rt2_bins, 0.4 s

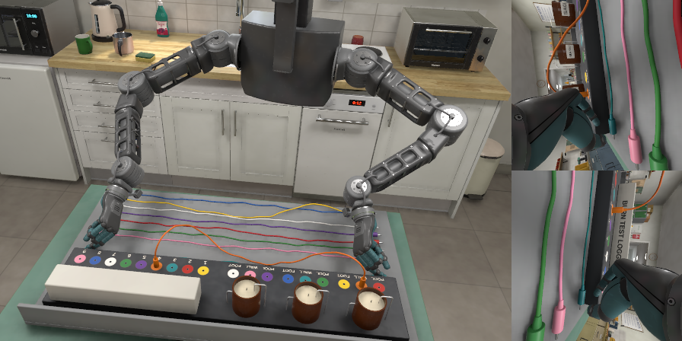R 734 -381 50, 57 -59 -57, 72 70 -1, 9, tips 15 29 125, 15 64 125, 7 43 74, -10 40 66. L 577 411 51, 30 77 -57, -93 36 0, 9, tips 15 -29 125, 15 -64 126, 7 -43 74, -10 -40 66. Base. Camera 1387 269 899, -78 -21 -59, -28 96 3

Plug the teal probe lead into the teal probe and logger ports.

0 131 130 115 128 128 128 228 128 128 128 128 129 129 128 128 128 128 128 128 124 126 116 128 128 128 228 128 128 128 128 127 128 128 128 128 128 128 128 128 128 128
